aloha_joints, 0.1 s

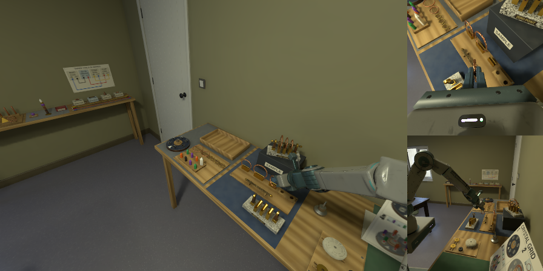R joints 3 30 25 109 53 14 95, 606 254 163, 41 52 -75, 79 -62 0, 6. Torso joints 515. Base. Camera -6 206 728, 66 53 -53, 62 -78 0
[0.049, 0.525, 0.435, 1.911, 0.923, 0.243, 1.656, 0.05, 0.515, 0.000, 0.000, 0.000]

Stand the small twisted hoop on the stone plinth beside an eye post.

[-0.022, 0.425, 0.406, 2.032, 1.008, 0.110, 1.775, 0.00, 0.515, 0.000, 0.000, 0.000]
